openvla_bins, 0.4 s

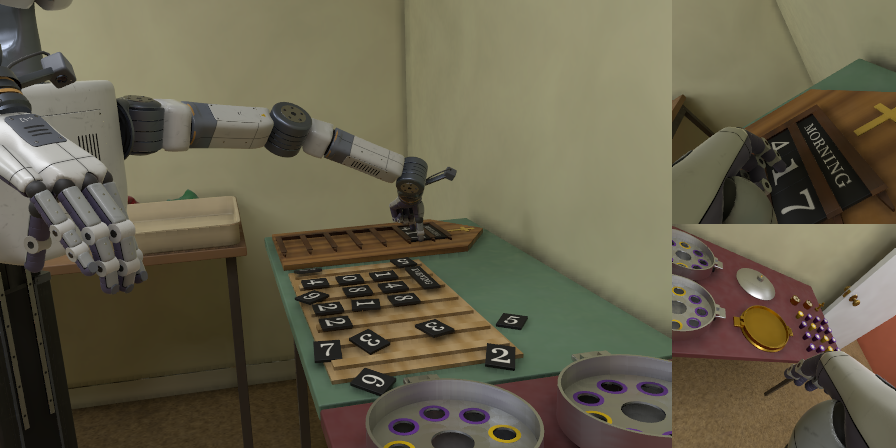R -225 37 570, 5 97 25, 90 6 -43, 96, tips 15 -12 123, 21 106 124, 4 106 125, -13 107 122, -28 104 102. L 213 19 1711, 19 90 40, 19 36 -91, 38, tips 15 -10 124, 15 -83 125, 6 -44 74, -10 -40 66, -21 -39 59. Base. Camera 488, -5 -97 -25

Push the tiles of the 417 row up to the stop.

128 128 128 128 128 128 255 128 128 128 128 128 128 128 128 128 128 128 128 128 128 128 131 121 90 126 147 137 97 128 127 128 128 128 128 128 128 128 128 128 128 128 128 128 128 128 128
